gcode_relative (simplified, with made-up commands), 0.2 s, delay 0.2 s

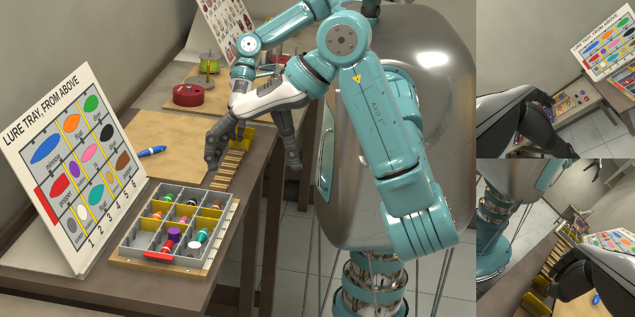R 318 -337 50, 2 8 -100, 22 97 9, 14, tips 15 32 125, 21 61 126, 4 62 125. L 309 475 389, 0 0 -100, -100 0 0, 96, tips 15 12 123, 21 -106 124, 4 -106 125. Base. Camera 352 1483 900, -2 -89 -45, -100 -1 5

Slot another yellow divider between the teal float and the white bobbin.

T1 G91 G1 X0.1 Y0.2 Z-0.5 A0.0 B0.0 C0.0 S10.7
